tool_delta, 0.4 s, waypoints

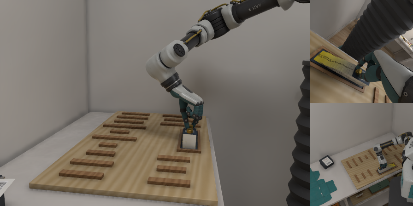R 124 255 920, 2 100 0, 99 -2 -14, 0, tips 4 37 125, 26 56 125, 6 44 71, -10 40 63, -21 40 57. Base. Camera 341, 0 20 98, 100 -2 0

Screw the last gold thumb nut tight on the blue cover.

R500500500t515512496i494488494m500500499r500500499l500500500 B500500500
